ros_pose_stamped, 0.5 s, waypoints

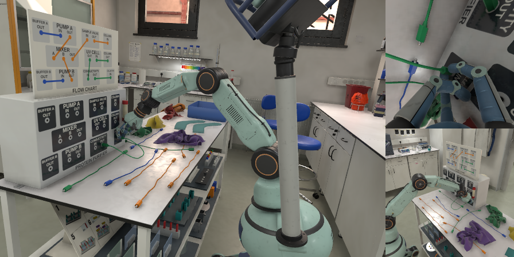R 683 -132 67, 58 12 -81, 81 -2 58, 19, tips 0 28 102, 12 -2 141, -11 -7 139. Base. Camera 10 928 455, 27 -93 -25, -95 -29 8
pose: {position: {x: 0.6832, y: -0.1316, z: 0.0671}, orientation: {x: 0.667, y: 0.677, z: 0.258, w: 0.173}}
gripper: {position: 0.0193}
thumb: {thumb_x: 0.0000, thumb_y: 0.0282, thumb_z: 0.1018}
index: {index_x: 0.0117, index_y: -0.0017, index_z: 0.1408}
middle: {middle_x: -0.0106, middle_y: -0.0072, middle_z: 0.1394}
base: {forward: 0.0000, left: 0.0000, turn_left: 0.000}

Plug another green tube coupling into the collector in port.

pose: {position: {x: 0.6819, y: -0.1321, z: 0.0681}, orientation: {x: 0.668, y: 0.677, z: 0.257, w: 0.170}}
gripper: {position: 0.0347}
thumb: {thumb_x: 0.0000, thumb_y: 0.0280, thumb_z: 0.1025}
index: {index_x: 0.0216, index_y: 0.0083, index_z: 0.1438}
middle: {middle_x: -0.0219, middle_y: 0.0065, middle_z: 0.1440}
base: {forward: -0.0001, left: 0.0000, turn_left: 0.000}
